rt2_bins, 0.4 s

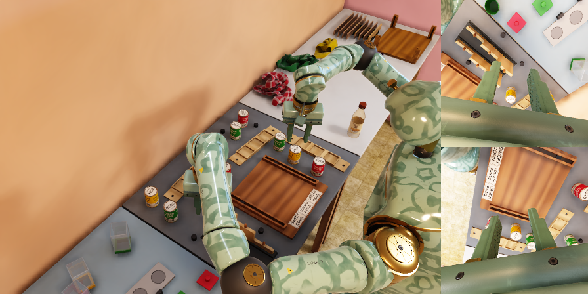R 444 -91 310, 0 0 -100, 88 48 0, 38. L 514 289 318, 0 0 -100, 88 48 0, 38. Base. Camera 161 803 1142, 38 -61 -70, -84 -54 2

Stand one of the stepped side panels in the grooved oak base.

0 134 151 107 128 128 69 168 122 154 117 128 128 86 168 128 128 128
